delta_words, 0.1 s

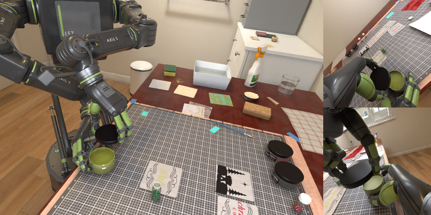R -127 457 424, 64 56 -53, -56 -13 -82, 74, tips 16 12 125, 26 112 121, 6 90 126, -9 41 57, -21 40 52. L -106 372 440, 1 100 0, -90 1 43, 68, tips 15 -6 124, 24 -88 125, 6 -89 125, -10 -42 56, -22 -42 51. Camera 479, 5 54 84, 100 -10 0

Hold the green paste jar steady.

R right 0 close 15t500528494i500500500m500474495r500500500l500500500 L left 1 down 2 near 2 close 15t502470496i499515500m500515498r500500500l501501501
